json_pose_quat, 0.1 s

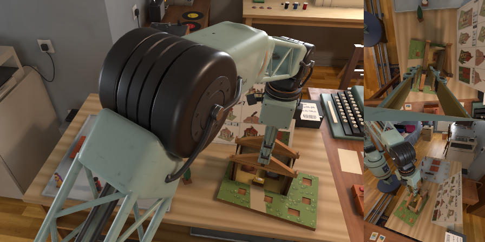R 837 -431 188, 0 1 -100, 98 -20 -1, 30. Base. Camera 185 -286 888, 73 13 -67, 16 -99 -2
{"arm": {"position": [0.837, -0.431, 0.188], "rotation": [0.004, -0.775, -0.632, -0.001], "gripper": 0.030}, "base": [0.000, 0.000, 0.000]}

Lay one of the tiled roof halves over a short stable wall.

{"arm": {"position": [0.837, -0.431, 0.195], "rotation": [0.005, -0.775, -0.632, -0.001]}}
